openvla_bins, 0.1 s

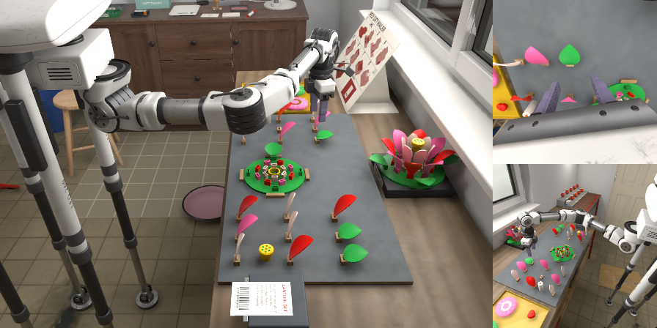R 220 -158 1270, 3 81 58, 24 56 -80, 59. Base. Camera 733, -3 -82 -57

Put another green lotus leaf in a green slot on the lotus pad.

133 131 134 127 137 136 136 128 128 128
